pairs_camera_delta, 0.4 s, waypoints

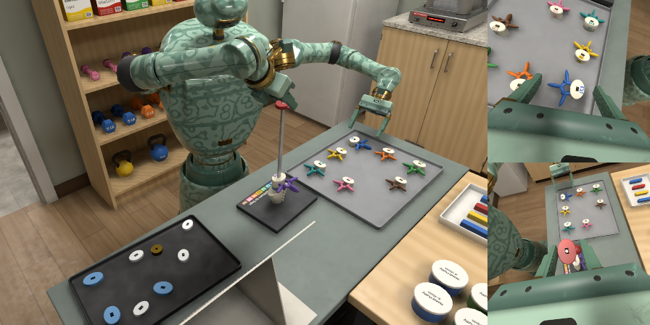R 103 -152 908, 50 31 81, 71 39 -58, 42. L 443 -120 1328, -44 90 1, -75 -37 54, 98. Base. Camera 1503, -1 -81 -58

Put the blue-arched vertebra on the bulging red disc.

R: position x=+1 y=+49 z=+35 rotation rx=+0.1 ry=-0.2 rz=+0.1 grip=-10 | L: position x=-8 y=+36 z=+18 | base forward=+0 left=+0 turn_left=+0.0
